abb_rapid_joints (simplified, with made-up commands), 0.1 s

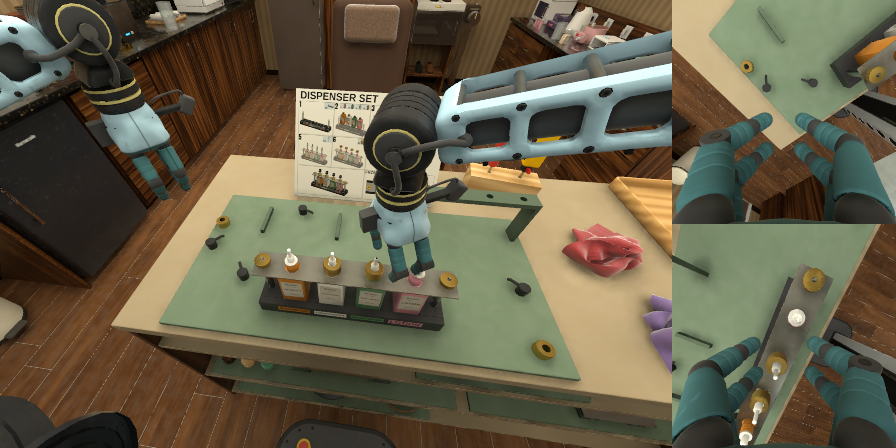R joints 135 18 -118 111 -57 75 52, 385 -52 201, 5 -13 -99, -91 -40 1, 48, tips 18 -32 131, 19 32 131, -19 32 131, -19 -32 131. L joints 124 68 -106 100 -75 104 -98, 446 348 258, 0 0 -100, -65 -76 0, 23, tips 19 19 131, 19 -20 131, -19 -20 131, -19 20 131. Torso joints 698. Base. Camera 132 14 547, 66 9 -74, 13 -99 0
T_ROB_R: MoveAbsJ [134.9,18.0,-118.2,110.7,-56.8,74.8,51.8], v10, fine, tool0;
T_ROB_R: g_MoveTo 47.5;
T_ROB_R: Set_thumb [18.5,-32.0,131.1];
T_ROB_R: Set_index [18.6,31.8,130.9];
T_ROB_R: Set_middle [-18.6,31.7,131.0];
T_ROB_R: Set_ring [-18.6,-32.0,130.8];
T_ROB_L: MoveAbsJ [124.2,67.8,-105.8,100.3,-74.8,103.7,-97.7], v10, fine, tool0;
T_ROB_L: g_MoveTo 22.7;
T_ROB_L: Set_thumb [18.6,19.3,131.3];
T_ROB_L: Set_index [18.6,-19.7,131.0];
T_ROB_L: Set_middle [-18.6,-19.6,131.0];
T_ROB_L: Set_ring [-18.6,19.6,130.9];
Set_torso [698.3];
Set_base [0.0,0.0,0.0];

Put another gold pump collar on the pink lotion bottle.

T_ROB_R: MoveAbsJ [137.7,32.6,-117.8,118.9,-59.3,79.1,29.0], v600, fine, tool0;
T_ROB_R: g_MoveTo 48.3;
T_ROB_R: Set_thumb [18.5,-32.2,131.2];
T_ROB_R: Set_index [18.6,32.3,130.9];
T_ROB_R: Set_middle [-18.6,32.0,131.1];
T_ROB_R: Set_ring [-18.6,-32.8,130.9];
T_ROB_L: MoveAbsJ [124.3,67.7,-105.8,100.3,-74.8,103.8,-97.6], v10, fine, tool0;
T_ROB_L: Set_thumb [18.6,19.2,131.6];
T_ROB_L: Set_middle [-18.6,-20.1,131.1];
T_ROB_L: Set_ring [-18.6,19.4,130.8];
